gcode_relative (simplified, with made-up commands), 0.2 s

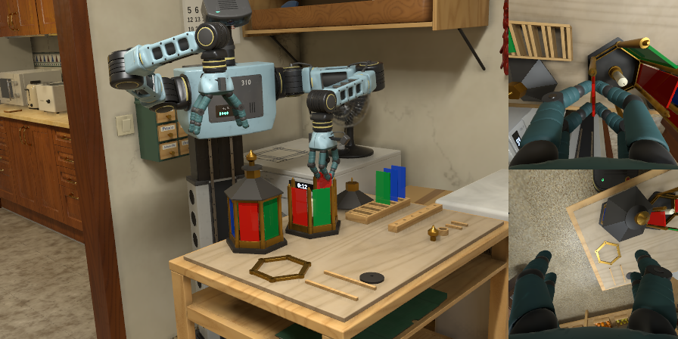R 524 -219 374, 0 0 -100, 0 100 0, 112, tips 19 -66 131, 19 66 131, -19 66 131, -19 -66 131. L 420 147 167, 0 1 -100, 38 -92 -1, 0, tips 19 7 131, 19 -7 131, -19 -7 131, -19 8 131. Base. Camera 1912 -742 616, -89 39 -24, 42 91 -6

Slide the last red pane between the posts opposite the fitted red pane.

T2 G91 G1 X-1.0 Y0.7 Z1.3 A0.0 B0.1 C-0.5 S0.0
